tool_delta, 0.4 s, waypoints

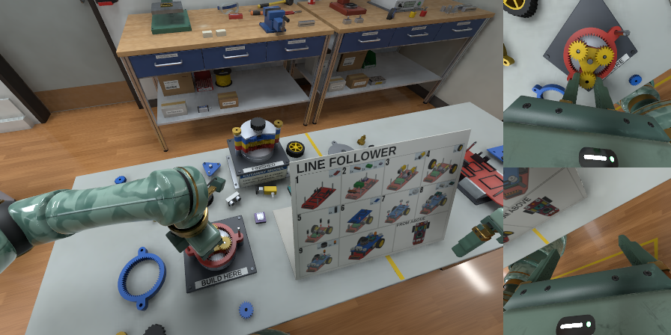R 496 452 154, 0 99 -11, 100 0 1, 110. L -108 470 170, 0 100 1, 72 0 -69, 27. Base. Head 0 50. Camera 568, 0 77 64, 100 0 0

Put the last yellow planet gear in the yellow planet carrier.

R500500500 L501499507500500499473 B500500500 E499501
